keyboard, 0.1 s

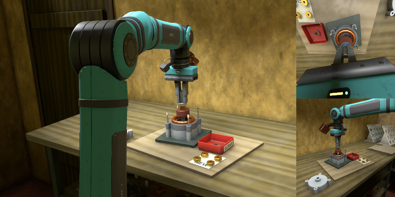R 99 348 1236, 0 100 0, -85 0 52, 13. Camera 509, -2 26 96, 100 7 0

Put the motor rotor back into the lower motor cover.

> f5 x13
